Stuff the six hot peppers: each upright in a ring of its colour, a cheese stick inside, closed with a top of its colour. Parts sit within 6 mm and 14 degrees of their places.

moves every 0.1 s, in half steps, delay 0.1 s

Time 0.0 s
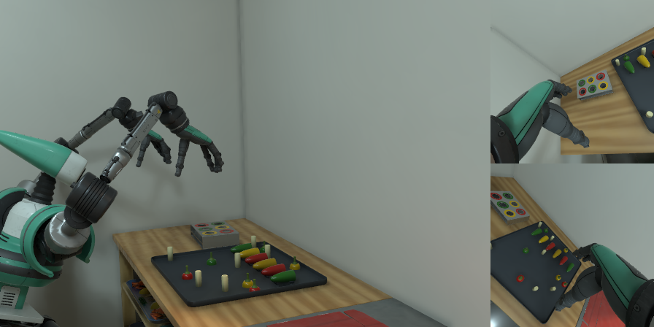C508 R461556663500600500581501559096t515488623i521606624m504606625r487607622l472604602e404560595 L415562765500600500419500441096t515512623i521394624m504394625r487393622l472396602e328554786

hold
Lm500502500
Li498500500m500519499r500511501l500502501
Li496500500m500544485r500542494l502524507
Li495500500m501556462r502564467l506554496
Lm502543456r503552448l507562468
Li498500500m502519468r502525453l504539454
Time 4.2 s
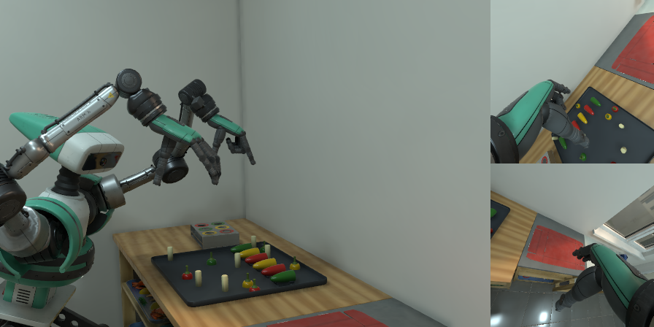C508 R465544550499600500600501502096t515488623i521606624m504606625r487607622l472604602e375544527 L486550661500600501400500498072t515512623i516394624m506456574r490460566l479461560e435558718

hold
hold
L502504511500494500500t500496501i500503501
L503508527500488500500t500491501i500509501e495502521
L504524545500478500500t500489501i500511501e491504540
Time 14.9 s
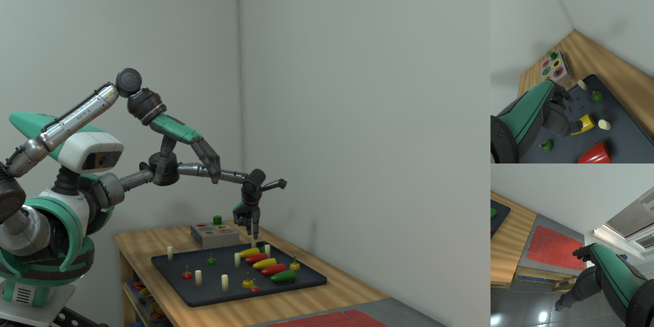C508 R465544551499600500600501502096t515488623i521606624m504606625r487607622l472604602e375543528 L500621728505600501533500406026t515482625i515424625m506456574r490460566l479461559e427564740

L533512418498494506500
L524510440
L516506462499498502500
L507500483
hold
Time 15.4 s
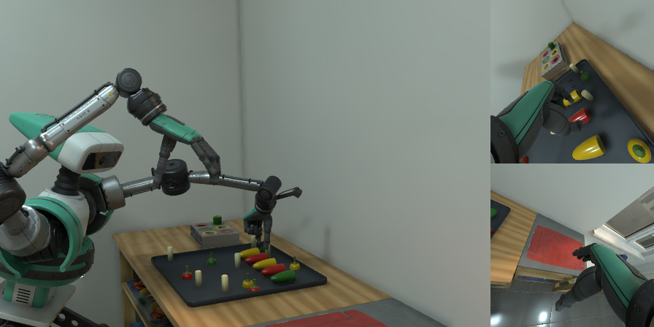C508 R465544551499600500600501502096t515488623i521606624m504606625r487607622l472604602e375543528 L507623712501600500537500407026t515482625i515424625m506456574r490460566l479461559e437569720

hold
hold
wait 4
L499498502
hold
hold
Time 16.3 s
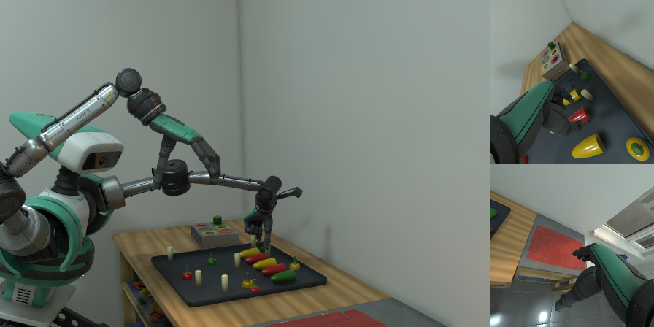C508 R465544551499600500600501502096t515488623i521606624m504606625r487607622l472604602e375543528 L507623712501600500537500407026t515482625i515424625m506456574r490460566l479461559e438569720

hold
L500516500
L499532502499500502500
L499546502
L499548502t500496500i500503500
L498542499t500493500i500508500
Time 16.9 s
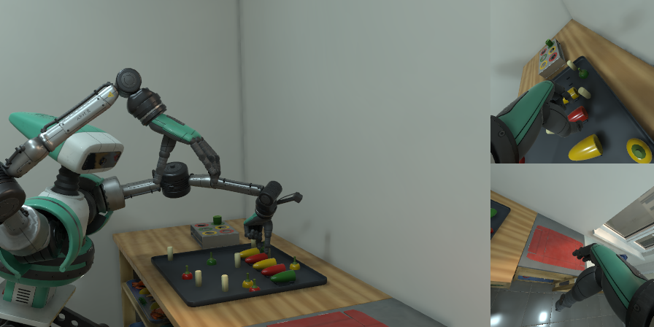C508 R465544551499600500600501502096t515488623i521606624m504606625r487607622l472604602e375543528 L507628712500600500537500407026t515482625i515424625m506456574r490460566l479461559e438571720

L498528499i500510500
L500512500t500494500i500505500e498498499
L500504500t500499500i500501500
Lt500498499m500500499
Lt500499499r500500499l500500499
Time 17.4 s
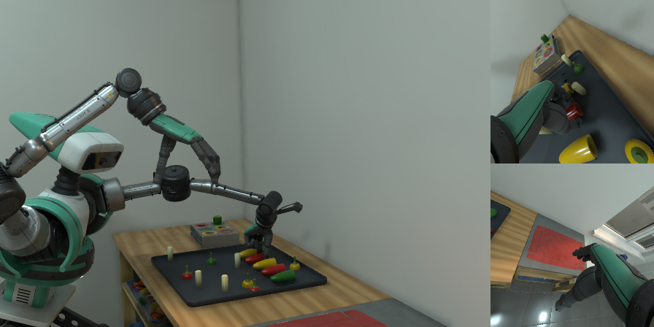C508 R465544551500600500600500502096t515488623i521606624m504606625r487607622l472604602e375543528 L507635712500600500537500407017t515476625i515431626m506456574r490460566l479461559e438574720

hold
Lm500500499
L500496500
L500482500
L499464502
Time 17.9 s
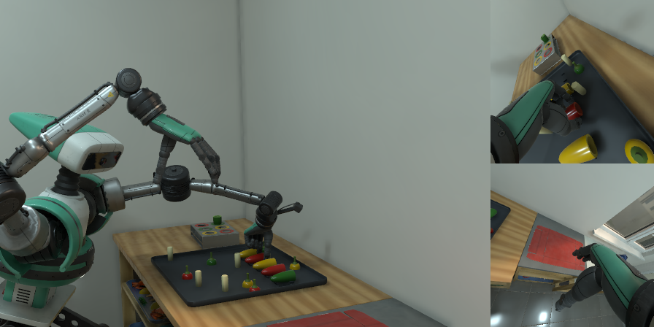C508 R465544551499600500600501502096t515488623i521606624m504606625r487607622l472604602e375543528 L507635712500600500537500407017t515476624i515430626m506456573r490460565l478461558e438574720

L498436503
L492418511i500502499
L477416538502500497500e474442538
L459428569504500495500e455436571
L447444593502500494500i500501500e440452592
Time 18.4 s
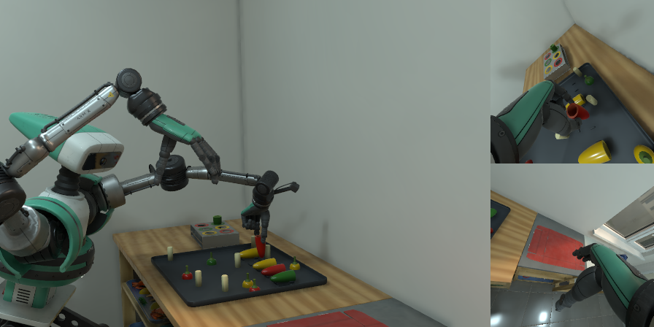C508 R465544550499600500600501502096t515488623i521606624m504606625r487607622l472604602e375543528 L504618717502600501537500407017t515476624i515431625m506456573r490460565l478461558e436566723

L444456600501500496500e438472596
L443464602502500494500e434482590
L442468599504500495500e427486583
L441472601504500495500
L442472604502500494500
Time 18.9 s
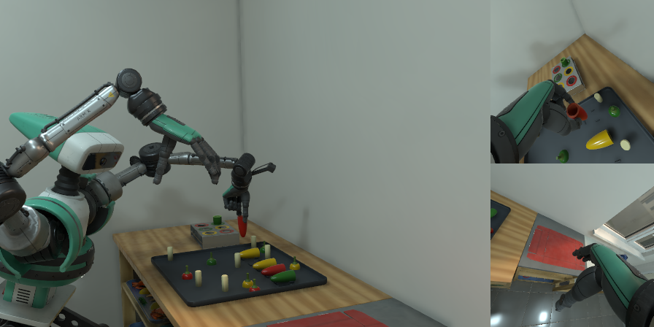C508 R465544551499600500600501502096t515488623i521606624m504606625r487607622l472604602e375543528 L490607742507600503537500407017t515476624i515431625m506456573r490460565l478461558e419557747

L441478605503500492500
L442480604505500494500
L442484604505500494500
L442484604504500495500
L442488604502500494500
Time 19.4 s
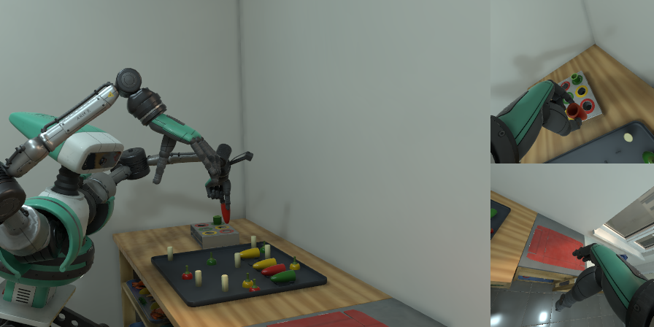C508 R465544551499600500600501502096t515488623i521606624m504606625r487607622l472604602e375543528 L475602769513599505536500407017t515476624i515431625m506456573r490460565l478461558e398562764

L442492604503500492500
L441498605505500494500
L442504604505500494500
L447512593504498495500
L456518577504498495500
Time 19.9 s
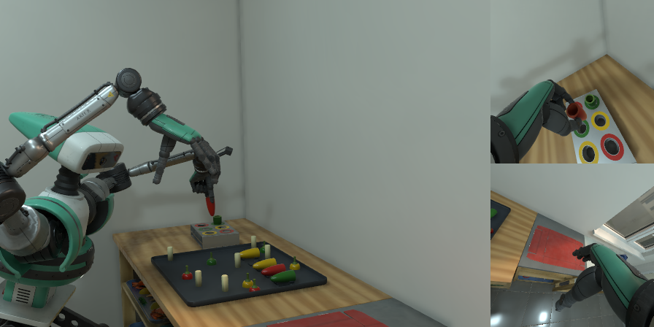C508 R465543551499600500600501502096t515488623i521606624m504606625r487607622l472604602e375543528 L460601795519598507536500407017t515476624i515431625m506456573r490460565l478461558e379576772

L471522550
L484522528
L495512511
hold
hold
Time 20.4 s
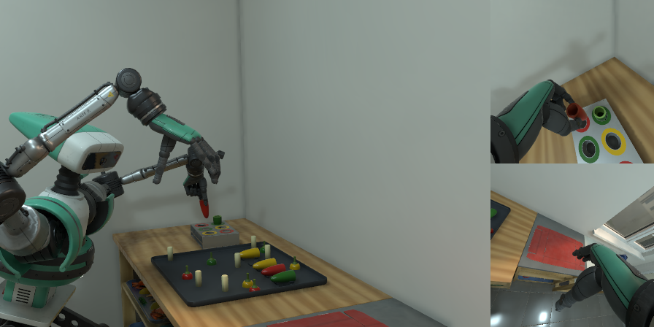C508 R465544551499600500600501502096t515488623i521606624m504606625r487607622l472604602e375543528 L454606805521598508536500407017t515476624i515431625m506456573r490460565l478461558e372583773

hold
L500500500
hold
hold
hold
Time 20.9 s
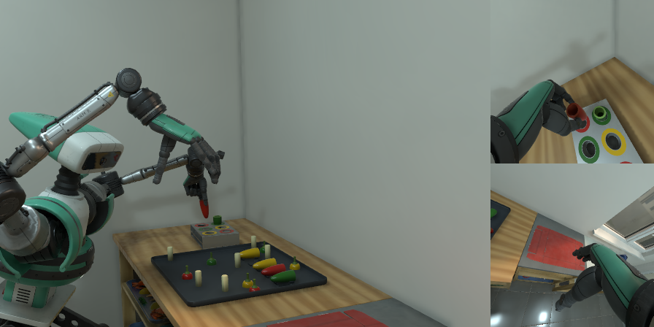C508 R465543551500600500600501502096t515488623i521606624m504606625r487607622l472604602e375543528 L454606805520598509536501407017t515476624i515431625m506456573r490460565l478461558e372583773

L486508495496500505500
L477520491493500512500
L480528493495500511500
L492530497
L501534498
